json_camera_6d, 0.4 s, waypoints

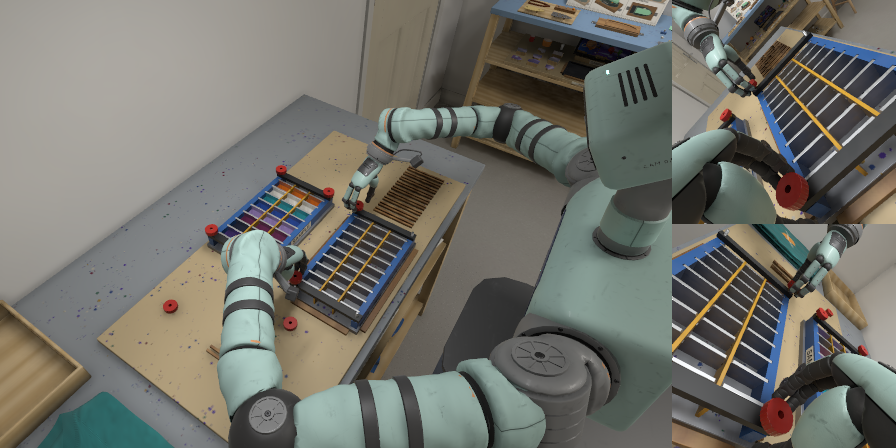R 60 -52 1016, -5 68 73, -79 43 -45, 36, tips 13 17 104, 20 65 105, 6 66 106. L -89 113 854, -5 67 74, -46 64 -62, 36, tips 12 -18 104, 19 -67 106, 5 -65 106. Base. Camera 784, 5 -68 -73
{"right": {"position": [0.060, -0.052, 1.016], "rotation": [0.616, 0.598, -0.513, -0.786, 0.425, -0.449], "gripper": 0.036, "thumb": [0.013, 0.017, 0.104], "index": [0.020, 0.065, 0.105], "middle": [0.006, 0.066, 0.106]}, "left": {"position": [-0.089, 0.113, 0.854], "rotation": [0.885, 0.374, -0.277, -0.462, 0.638, -0.616], "gripper": 0.036, "thumb": [0.012, -0.018, 0.104], "index": [0.019, -0.067, 0.106], "middle": [0.005, -0.065, 0.106]}, "base": [0.000, 0.000, 0.000]}

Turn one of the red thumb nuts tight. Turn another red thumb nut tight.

{"right": {"position": [0.046, -0.066, 1.028], "rotation": [0.612, 0.604, -0.511, -0.789, 0.424, -0.445], "gripper": 0.032, "thumb": [0.013, 0.018, 0.105], "index": [0.020, 0.059, 0.105], "middle": [0.005, 0.061, 0.105]}, "left": {"position": [-0.067, 0.122, 0.847], "rotation": [0.893, 0.357, -0.275, -0.448, 0.637, -0.627], "gripper": 0.030, "thumb": [0.012, -0.018, 0.104], "index": [0.020, -0.061, 0.106], "middle": [0.005, -0.059, 0.105]}, "base": [0.000, 0.000, 0.000]}
